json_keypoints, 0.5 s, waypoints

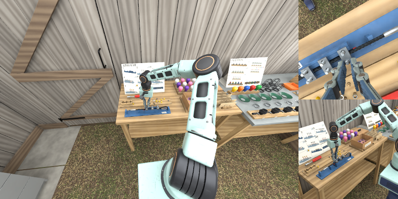R 545 84 80, 1 0 -100, 24 97 0, 13. Base. Camera 0 126 725, 68 -8 -73, -12 -99 0
{"arm": {"points": [544.5, 83.6, 200.5, 541.5, 68.0, 80.4, 549.3, 99.6, 80.5]}, "base": [0.0, 0.0, 0.000]}

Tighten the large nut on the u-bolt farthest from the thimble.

{"arm": {"points": [540.8, 79.1, 200.3, 529.9, 71.6, 80.2, 554.2, 87.0, 80.5]}}
